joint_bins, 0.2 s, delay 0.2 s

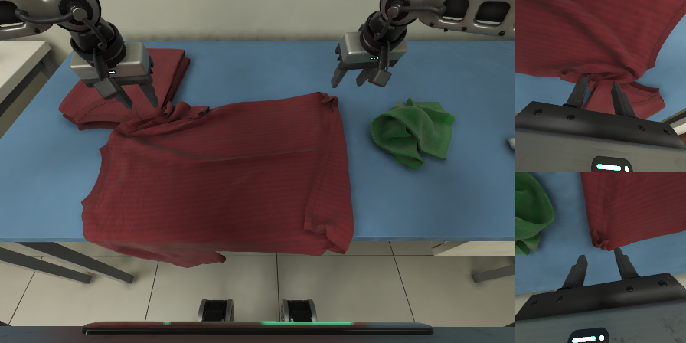R joints 97 40 -106 85 -98 62 -138, 586 -209 928, 37 4 -93, -11 99 0, 50. L joints 99 51 -105 100 -96 73 -123, 504 245 935, 23 1 -97, -11 99 -1, 44. Torso joints 397. Base. Head 0 56. Camera 111 0 1257, 56 0 -83, 0 -100 0

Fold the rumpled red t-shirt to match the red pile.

121 121 129 112 124 117 126 116 122 114 129 107 123 117 115 92 128 128 128 128 128 128
